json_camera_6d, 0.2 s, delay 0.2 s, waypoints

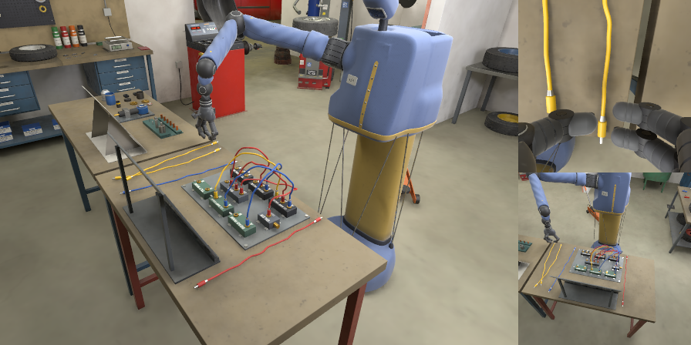R -263 -178 1830, -1 86 51, -64 -39 66, 15, tips 0 -20 159, 15 18 160, -15 18 160. Base. Camera 830, 1 -86 -51
{"arm": {"position": [-0.263, -0.178, 1.830], "rotation": [-0.767, 0.320, -0.557, -0.642, -0.393, 0.658], "gripper": 0.015, "thumb": [0.000, -0.020, 0.159], "index": [0.015, 0.018, 0.160], "middle": [-0.015, 0.018, 0.160]}, "base": [0.000, 0.000, 0.000]}

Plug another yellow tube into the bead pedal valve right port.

{"arm": {"position": [-0.264, -0.144, 1.851], "rotation": [-0.772, 0.307, -0.557, -0.636, -0.396, 0.663], "gripper": 0.015, "thumb": [0.000, -0.020, 0.159], "index": [0.015, 0.018, 0.160], "middle": [-0.015, 0.018, 0.160]}, "base": [0.000, 0.000, 0.000]}
